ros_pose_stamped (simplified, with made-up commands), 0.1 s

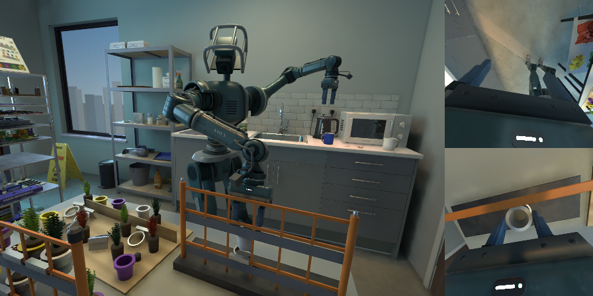R 554 -453 148, 10 -24 -97, -93 -37 -1, 53. L 419 405 485, 0 0 -100, 0 -100 0, 110. Base. Camera 870 -874 482, -68 70 -22, 71 70 3
right_pose: {position: {x: 0.5537, y: -0.4527, z: 0.1483}, orientation: {x: 0.821, y: -0.556, z: 0.111, w: 0.072}}
right_gripper: {position: 0.0528}
left_pose: {position: {x: 0.4192, y: 0.4046, z: 0.4850}, orientation: {x: -1.000, y: -0.001, z: 0.000, w: 0.000}}
left_gripper: {position: 0.1100}
base: {forward: 0.0000, left: 0.0000, turn_left: 0.000}

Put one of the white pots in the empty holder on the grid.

right_pose: {position: {x: 0.5520, y: -0.4537, z: 0.1413}, orientation: {x: 0.821, y: -0.556, z: 0.111, w: 0.072}}
right_gripper: {position: 0.0479}
left_pose: {position: {x: 0.4192, y: 0.4048, z: 0.4853}, orientation: {x: -1.000, y: -0.001, z: 0.000, w: 0.000}}
